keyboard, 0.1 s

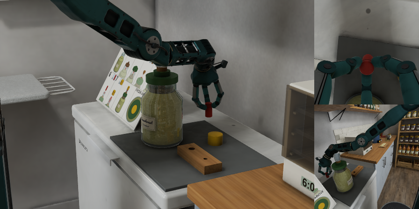R 177 554 1713, 17 97 19, 8 18 -98, 20, tips 0 -18 152, 16 9 151, -16 9 152. Base. Camera 663, 0 31 95, 100 1 0

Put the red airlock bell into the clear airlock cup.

> r11 x15
